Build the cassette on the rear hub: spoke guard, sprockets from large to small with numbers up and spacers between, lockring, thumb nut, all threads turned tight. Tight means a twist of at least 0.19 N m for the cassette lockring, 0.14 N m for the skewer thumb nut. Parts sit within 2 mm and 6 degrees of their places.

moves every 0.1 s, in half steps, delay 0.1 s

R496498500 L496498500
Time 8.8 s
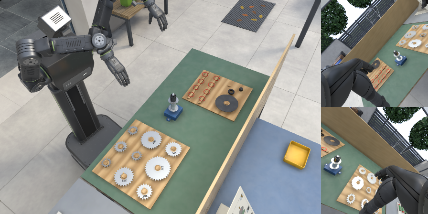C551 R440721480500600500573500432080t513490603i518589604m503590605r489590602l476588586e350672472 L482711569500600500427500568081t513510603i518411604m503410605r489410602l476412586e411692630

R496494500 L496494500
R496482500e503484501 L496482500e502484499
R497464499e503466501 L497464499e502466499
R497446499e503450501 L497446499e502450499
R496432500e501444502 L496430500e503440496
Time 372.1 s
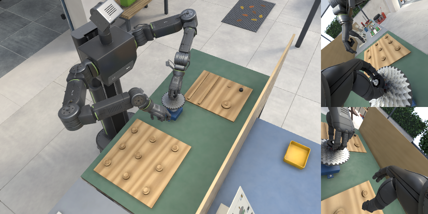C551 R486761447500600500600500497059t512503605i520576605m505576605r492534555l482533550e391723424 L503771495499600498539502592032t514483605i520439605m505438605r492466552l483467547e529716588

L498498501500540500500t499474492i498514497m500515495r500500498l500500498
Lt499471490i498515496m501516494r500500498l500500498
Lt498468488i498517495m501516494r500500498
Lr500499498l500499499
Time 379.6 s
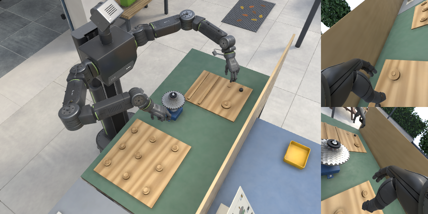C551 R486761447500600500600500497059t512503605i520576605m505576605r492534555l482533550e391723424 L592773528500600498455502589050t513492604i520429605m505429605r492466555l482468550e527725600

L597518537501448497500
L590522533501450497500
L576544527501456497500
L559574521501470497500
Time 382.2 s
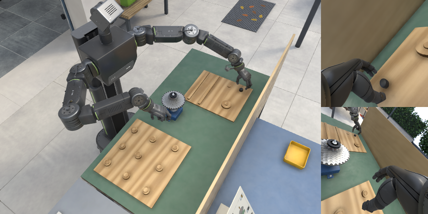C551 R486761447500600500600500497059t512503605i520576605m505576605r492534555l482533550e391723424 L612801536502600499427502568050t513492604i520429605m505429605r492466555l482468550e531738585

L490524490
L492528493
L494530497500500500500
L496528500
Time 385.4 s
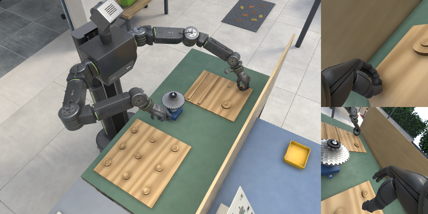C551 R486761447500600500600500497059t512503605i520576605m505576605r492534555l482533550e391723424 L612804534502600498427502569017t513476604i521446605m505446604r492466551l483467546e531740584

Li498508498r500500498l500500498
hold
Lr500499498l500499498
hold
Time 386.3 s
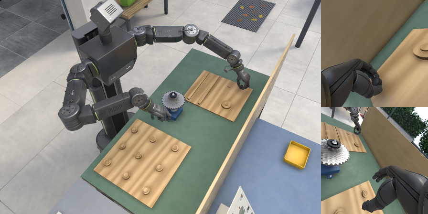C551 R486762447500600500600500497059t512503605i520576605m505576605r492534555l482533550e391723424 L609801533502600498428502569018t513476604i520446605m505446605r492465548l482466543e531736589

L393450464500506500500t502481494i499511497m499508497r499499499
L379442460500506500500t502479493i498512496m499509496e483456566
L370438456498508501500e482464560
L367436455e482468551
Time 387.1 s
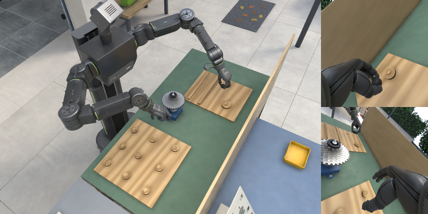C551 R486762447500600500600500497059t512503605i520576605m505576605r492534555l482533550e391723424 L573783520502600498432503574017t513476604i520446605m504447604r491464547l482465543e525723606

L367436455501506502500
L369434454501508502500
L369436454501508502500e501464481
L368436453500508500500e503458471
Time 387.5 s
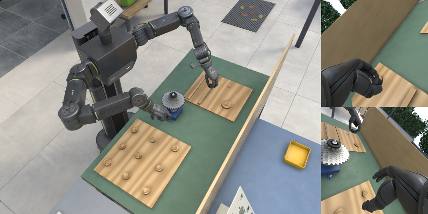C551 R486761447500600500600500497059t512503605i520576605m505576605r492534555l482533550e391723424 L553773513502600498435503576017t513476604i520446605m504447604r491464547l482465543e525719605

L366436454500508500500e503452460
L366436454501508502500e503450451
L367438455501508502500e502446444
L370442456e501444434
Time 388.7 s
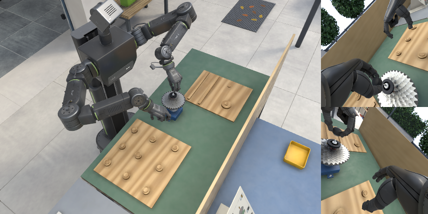C551 R486762447500600500600500497059t512503605i520576605m505576605r492534555l482533550e391723424 L503761495502600498440502580017t513476604i520446605m506446605r491464547l482465543e524701580

hold
hold
hold
hold
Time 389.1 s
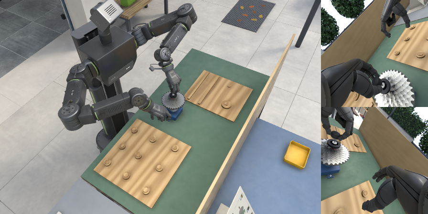C551 R486762447500600500600500497059t512503605i520576605m505576605r492534555l482533550e391723424 L503762494501600498440502580017t513476604i521447605m505446605r491464547l482465543e525702579

hold
L502500504
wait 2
Lt501484495m500506497
L499500503i498509497
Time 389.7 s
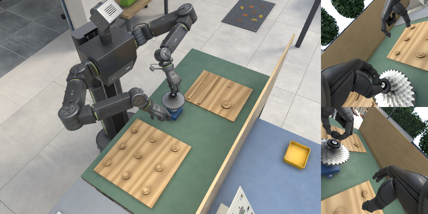C551 R486762447500600500600500497059t512503605i520576605m505576605r492534555l482533550e391723424 L503762495501600498440502580017t513476604i521447605m505446605r491464547l482465543e525702580

Lt502484495
hold
hold
hold
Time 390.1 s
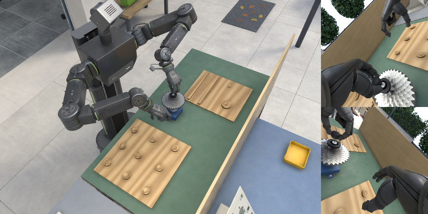C551 R486762447500600500600500497059t512503605i520576605m505576605r492534555l482533550e391723424 L503763495501600498440502580017t513476604i520447605m505446605r491464547l482465543e525702580

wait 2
L497504499
L497510499499500498500
L497514499
L497514499
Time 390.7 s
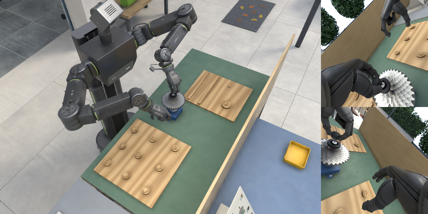C551 R486762447500600500600500497059t512503605i520576605m505576605r492534555l482533550e391723424 L503764495502600498440503580017t513476604i520447605m505446605r491464547l482465543e525703579

L498514501
L498512501500508500500
L498508501500544500500t502486496m500505498e505516531
L499504503503586501500e506524558
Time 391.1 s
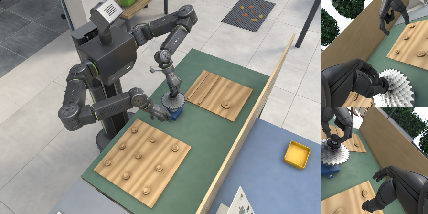C551 R486762447500600500600500497059t512503605i520576605m505576605r492534555l482533550e391723424 L503766494502600498443503582017t513476604i520446605m505446605r491464547l482465543e526704580

L499502503503618501500
L499498503498632501500t502483494i498510496m500507497
L498498501496638502500t502481494i498512496m500509497
L500498500494638501500t502481493
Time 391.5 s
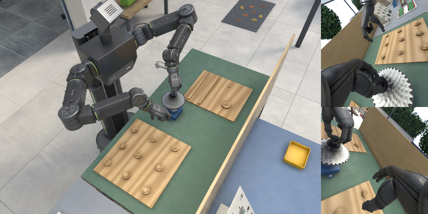C551 R486762447500600500600500497059t512503605i520576605m505576605r492534555l482533550e391723424 L503766495501600501509499600017t513475604i520446605m504446605r491464547l482465543e527709588

L500498500495640503500i498513496
L499498498496644505500e520558440
L497498499497648504500
L496498497498646505500
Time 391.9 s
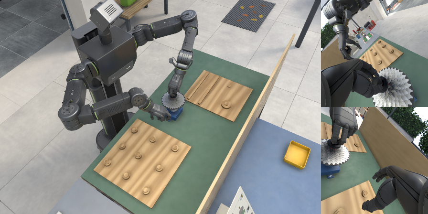C551 R486761447500600500600500497059t512503605i520576605m505576605r492534555l482533550e391723424 L504766495501600500568500573016t515475604i520446605m504446605r491464547l482465543e530718581

L495498498498614505500e502524410
Lt499481493
L496498500499532503500
hold
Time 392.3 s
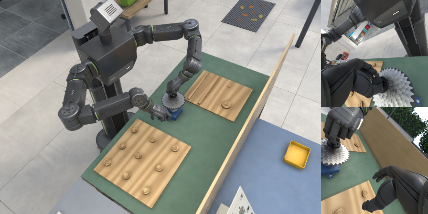C551 R486762447500600500600500497059t512503605i520576605m505576605r492534555l482533550e391723424 L504766494498600499597502524016t515476604i520447605m504448604r491464547l482465543e530721571

Lt497480493
hold
Lt497483494i498510496m500506497
L496498500t499493498i499504499m500503499
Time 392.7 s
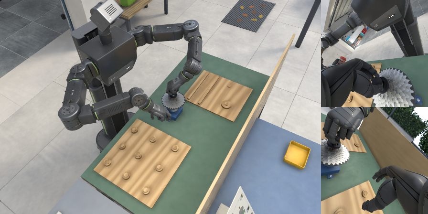C551 R486761447500600500600500497059t512503605i520576605m505576605r492534555l482533550e391723424 L504766494498600499598503521016t514476604i520447605m504447605r491464547l482465543e530721570

Lt501500500i500499500m500499500
Lt501501500i500499500
Lt500501500i500498500m500498500
Lt500501500i500498500m500497500
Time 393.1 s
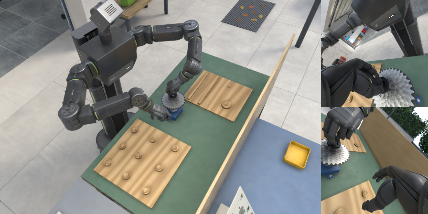C551 R486762447500600500600500497059t512503605i520576605m505576605r492534555l482533550e391723424 L503766494498600499598503521020t516478605i520445605m504446605r491464547l482465543e530721570

Lt499503500i500496500m500495500
Lt498506500i500494500m500493500r500500501l500501501
Lm501494501r500502505l500502504
Lt498503500i500497500r500501504l500501503
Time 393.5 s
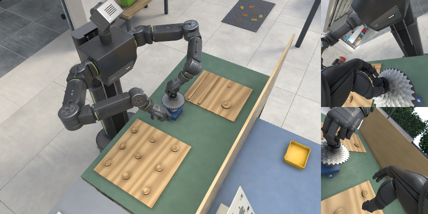C551 R486762447500600500600500497059t512503605i520576605m505576605r492534555l482533550e391723424 L503766494498600499598502521032t514484605i520439605m504439605r491465549l482466544e530721570

L499498503500498500500t499500500r500501506l501501505
L499500503500466500500
L499500503500424500500r500501503l501500503
L499500503499388498500e497478583
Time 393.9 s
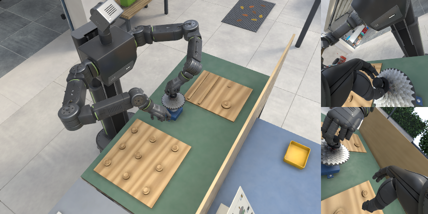C551 R486762447500600500600500497059t512503605i520576605m505576605r492534555l482533550e391723424 L503766494498600499596502530034t513484605i520438605m505438606r491466554l482467549e530721574

L497498504499370498500r500500501l500500501
L497496504498362501500e483446579
L495496503496360502500
L494494501495362503500
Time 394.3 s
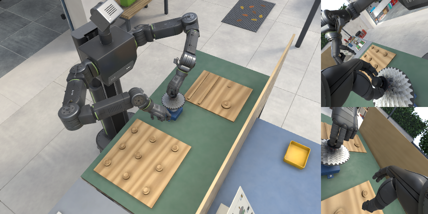C551 R486761447500600500600500497059t512503605i520576605m505576605r492534555l482533550e391723424 L504767495501600500554499584034t513484605i520438605m505438606r491466555l482467550e528714587

L493494499494364501500
L493494499494364501500
L495496498495362498500e487450441
L498494496494360497500e484450411
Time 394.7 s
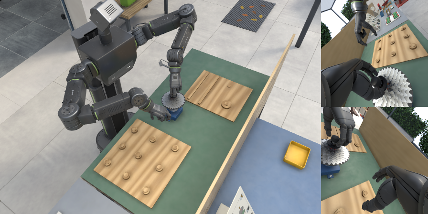C551 R486762447500600500600500497059t512503605i520576605m505576605r492534555l482533550e391723424 L503767495500600501474499597034t513484605i520438605m505438606r491466555l482467550e526705585

L500494496494358497500e467430384
L498494496495358496500e434396363
L499496498497358495500e395372350
L500496500501358493500e360368348
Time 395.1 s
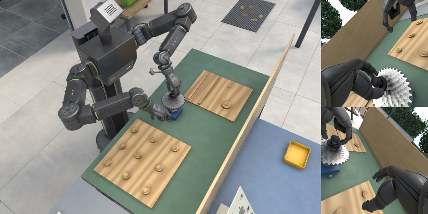C551 R486762447500600500600500497059t512503605i520576605m505576605r492534555l482533550e391723424 L503767494499600499420500560034t513484605i520438605m505438606r491466555l482467550e518691566

L503494501501356493500e352394359
L502494504501356493500e365432375
L502494504500358496500e389466389
L499494503500388496500e420486418
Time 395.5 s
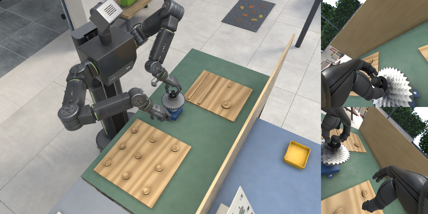C551 R485762447500600500600500497059t512503605i520576605m505576605r492534555l482533550e391723424 L503767494501600500401501487034t513484605i520438605m505438606r491466555l482467550e497677546

L498496501501430497500
hold
hold
hold
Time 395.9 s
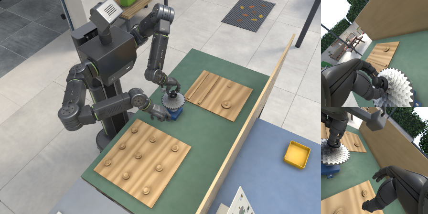C551 R486762447500600500600500497059t512503605i520576605m505576605r492534555l482533550e391723424 L503766494502600501414503449034t513484605i520438605m505438606r491466555l482467550e491677540

hold
L501498502t499499500i500501500m500502500
L501498502498508501500t499495500i500505500m500506500
L501498502498542501500
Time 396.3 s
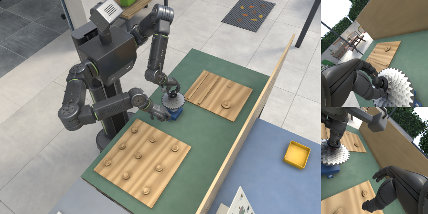C551 R486762447500600500600500497059t512503605i520576605m505576605r492534555l482533550e391723424 L503766494502600501413502451028t512481605i520441605m505441606r491466555l482467550e491677540

L500498504500584500500t500495500i500505500m500506500
L498498505500616500500t500495500i500505500m500506500e545492576
L498498505500632500500t500495500i500505500m500501499
L496498502500638500500t500501500i500505500e597530614
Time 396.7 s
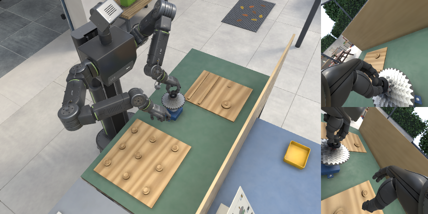C551 R486761447500600500600500497059t512503605i520576605m505576605r492534555l482533550e391723424 L504766494502600500400502499020t513477605i520445606m505445606r491466555l482467550e497675550

L494498501500640500500t500496499i499502500m500504499e629574631
L495498503498642501500t500491497i499502498m500507498r500500498l500500498e642614646
L500498504498640501500t501488497i499505498m500509498l501500498e620622649
L500498504497640499500m500509497r500500498e590618638
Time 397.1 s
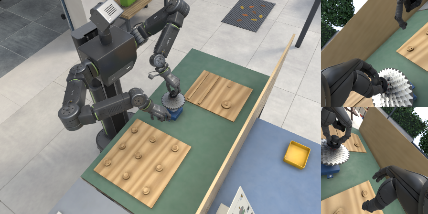C551 R486762447500600500600500497059t512503605i520576605m505576605r492534555l482533550e391723424 L503766494501600500428500570017t513475604i520446605m505445606r491466554l482467549e516688571

L500498504497638499500r500500498l501499498e562606616
L499498503497638499500t499490497r500500498e544594590
L501498502496636502500r500500498l500500498e537596560
L501498502496636502500r500500498l500500498
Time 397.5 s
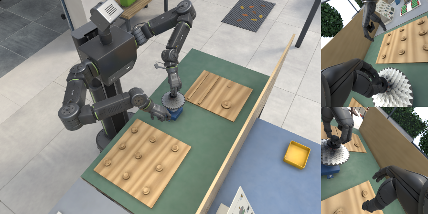C551 R486762447500600500600500497059t512503605i520576605m505576605r492534555l482533550e391723424 L503766495501600501496499600017t514475604i520447605m505445606r491466552l482467546e525703587

L502498499495638503500
L500498500496640505500r500500498l500500498
L499498498497642506500
L499498498499642507500t498490497r500499498l500499498e514546408
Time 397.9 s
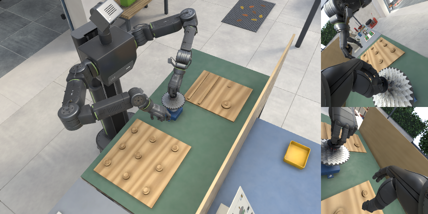C551 R486761447500600500600500497059t512503605i520576605m505576605r492534555l482533550e391723424 L503766495502600500565499576017t515475604i520447605m505446605r492466549l482467544e529716584

L497496499499638507500
L496496497498604505500e500514416
L495496498500562504500
Lt496490497r500499499l500499500
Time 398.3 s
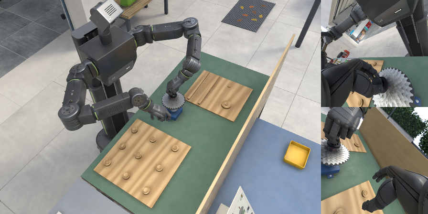C551 R486762447500600500600500497059t512503605i520576605m505576605r492534555l482533550e391723424 L504766494499600499597501526017t515476604i520446605m505446605r492465548l482466543e530720572

hold
hold
hold
Lt497491498i499503499m500505498
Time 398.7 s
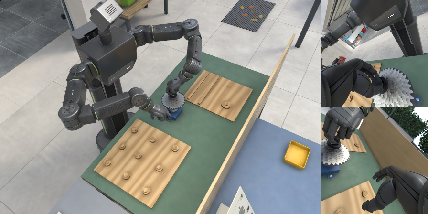C551 R486761447500600500600500497059t512503605i520576605m505576605r492534555l482533550e391723424 L504766495499600499598502521017t514476604i520447605m505446605r492464547l482465543e530720571

Lt499497499i500501499m500502499
Lt500501500i500499500m500499500
Lt500501500i500499500m500499500
Lt499501500i500498500m500498500
Lt499502500i500497500m500497500
Lt499504500i500494500m500494500r500500501l500500501
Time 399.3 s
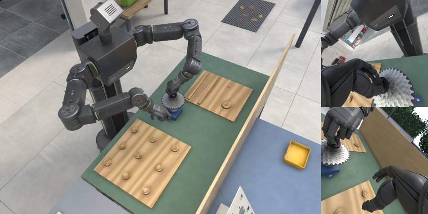C551 R486762447500600500600500497059t512503605i520576605m505576605r492534555l482533550e391723424 L503766494499600499598502521022t515479605i520445605m505444606r492464547l482465543e530719570

Lt498507500i500493501m500494500l500502502
Lt498505500r500501505l501503503
Lt498502500i500498500r500501504l500501503
Ll500500503
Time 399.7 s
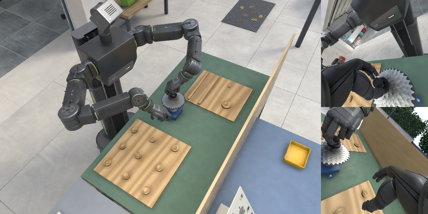C551 R486762447500600500600500497059t512503605i520576605m505576605r492534555l482533550e391723424 L503766494498600500598502521035t513485605i520438606m505438606r492465551l482467545e530719570

Lr500500502l500500502
L499500503500496500500t500499500
L499500503500462500500r500500502l501500501
L499500503500420500500l501500501e500486564
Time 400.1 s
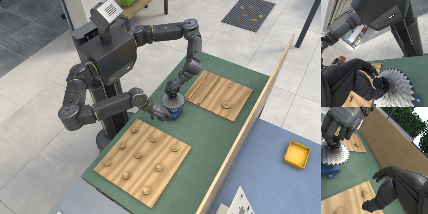C551 R486762447500600500600500497059t512503605i520576605m505576605r492534555l482533550e391723424 L503766494499600500595501531034t513484605i520438605m505438606r492466554l482467548e530719571

L499498503499386498500r500500502l500500501
L497498504497368499500l500500501
L497496504496364500500r500501501l500500501e480444577
L496496502495364503500
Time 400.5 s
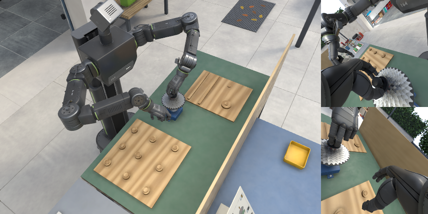C551 R486761447500600500600500497059t512503605i520576605m505576605r492534555l482533550e391723424 L504767495501600500560499580034t513484605i520438605m505438606r492466555l482467549e529714584

L494496501495368503500
L494496501495370503500e479440507
L494494501496368500500
L496494497495364498500
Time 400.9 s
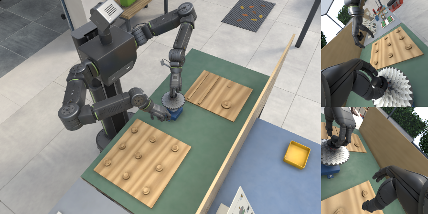C551 R486761447500600500600500497059t512503605i520576605m505576605r492534555l482533550e391723424 L503767495500600501484499599034t513484605i520438605m505438606r492466556l482467550e525704587

L498494496494360497500
L499494494494358497500e468436385
L498494496495358496500e435404365
L499496498497358495500e393376351
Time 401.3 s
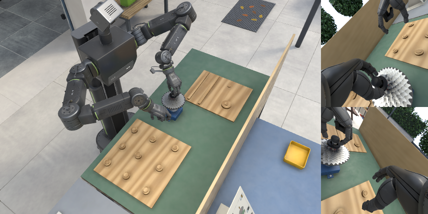C551 R486762447500600500600500497059t512503605i520576605m505576605r492534555l482533550e391723424 L503767494499600500426500568034t513484605i520438605m505438606r492466556l482467550e521694572

L500494500499358494500e364376351
L501494502501356493500e369412361
L501494502502356495500e379444376
L501496502502356495500e390470387
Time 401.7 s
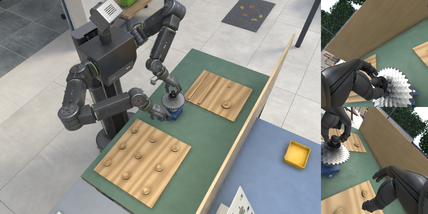C551 R485762447500600500600500497059t512503605i520576605m505576605r492534555l482533550e391723424 L503766494501600500400501497034t513484605i520438605m505438606r492466556l482467550e502679551

L498496501500384496500e415484414
L498496501500426496500
L496496502499464498500
L497498504500486500500
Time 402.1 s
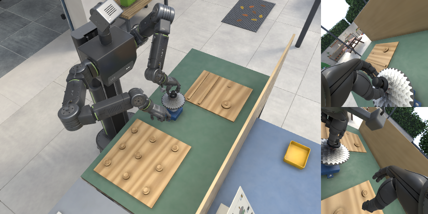C551 R486762447500600500600500497059t512503605i520576605m505576605r492534555l482533550e391723424 L503766494502600501414502449034t513484605i520438605m505438606r492466556l482467550e492676541

hold
hold
Lt500499500i500501500m500501500
Lt500494500i500505500m500506500
hold
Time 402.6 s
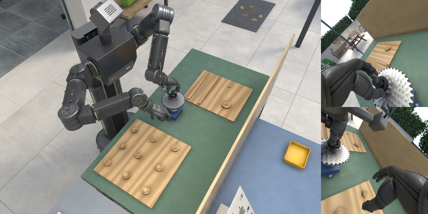C551 R486762447500600500600500497059t512503605i520576605m505576605r492534555l482533550e391723424 L503766494502600501415502448032t513483605i520438605m505438606r492466556l482467550e491677540

Lt500495500i500505500m500506500
Lt500495500i500505500m500501500
Lt500495500i499501500
Lt500495500m500500499
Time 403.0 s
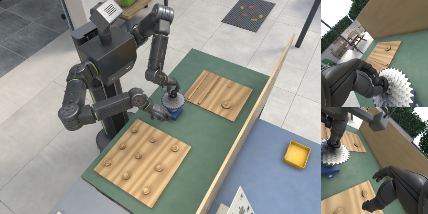C551 R486762447500600500600500497059t512503605i520576605m505576605r492534555l482533550e391723424 L503766494502600501415502448021t513477605i521444606m505443606r492466556l482467550e491677540

Lt500498499i499503499m500503499
Lt500494498i499507498m500506498r500500499l500500499
Lt501493497i499508498m500507498r500500497l501500498
hold
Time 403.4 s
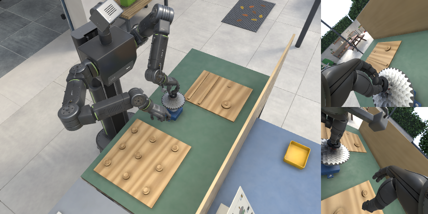C551 R486762447500600500600500497059t512503605i520576605m505576605r492534555l482533550e391723424 L503766494502600501415502448019t513475604i520444605m505444605r492466555l482467549e491677540

L499498503500526500500t501492498i500506499m500505499r500500497l501500498
L499498503500568500500m500504499l500500498e507484535
L499498503500606500500t500492498r500500498l500500498e531486563
L499498503500628500500e557496585
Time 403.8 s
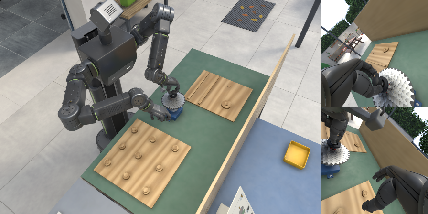C551 R486762447500600500600500497059t512503605i520576605m505576605r492534555l482533550e391723424 L503766494502600501406502465018t513476604i521445605m505444605r492467552l482467546e493675545

L499498503500638500500t500490497i499504499m500505498r500500498l500500498e591520606
L496500502498640501500t500489497i499505499r500500498e619554625
L496498502498642501500t501488497m500506498l500499498e640598643
L496498502498640501500r500499498e629620649
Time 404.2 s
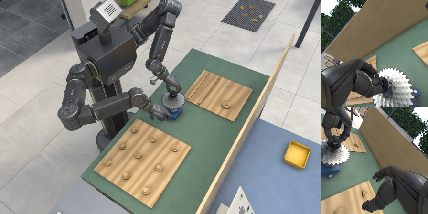C551 R486761447500600500600500497059t512503605i520576605m505576605r492534555l482533550e391723424 L503766494502600500407501538017t513475604i520446605m505444605r492467549l482467544e509681563

L499498503497640499500e604626644
L499498503497640499500l500499499e573616629
L499498503497638499500e550598602
L500498500497634499500r499499499e536586572
